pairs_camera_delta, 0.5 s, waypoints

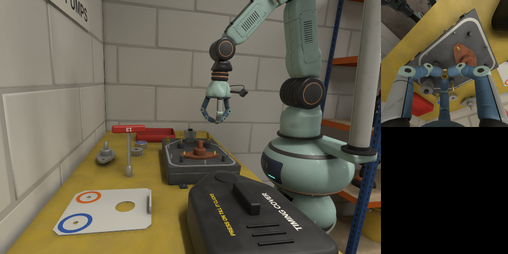R 92 -16 778, -6 98 20, -84 6 -54, 11, tips 0 -13 133, 12 7 133, -13 7 133. Base. Camera 1161, 5 -98 -21

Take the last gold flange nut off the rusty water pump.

position x=+2 y=+17 z=+127 rotation rx=+0.7 ry=-5.1 rz=-1.7 grip=-11 thumb thumb_x=+0 thumb_y=+14 thumb_z=-10 index index_x=-18 index_y=-9 index_z=-16 middle middle_x=+18 middle_y=-10 middle_z=-15 | base forward=+0 left=+0 turn_left=+0.0
